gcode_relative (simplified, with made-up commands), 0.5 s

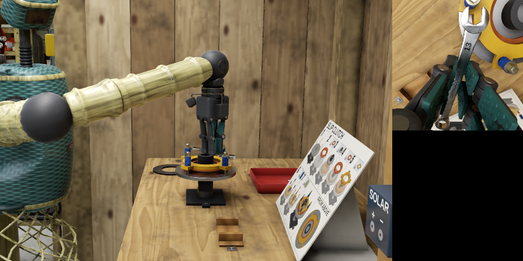R 739 -294 194, 0 0 -100, 66 75 0, 13. Base. Camera 881 -1688 512, -13 97 -19, 99 14 1

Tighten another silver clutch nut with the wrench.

G91 G1 X-3.0 Y1.6 Z-13.1 A0.0 B0.0 C0.5 S0.0
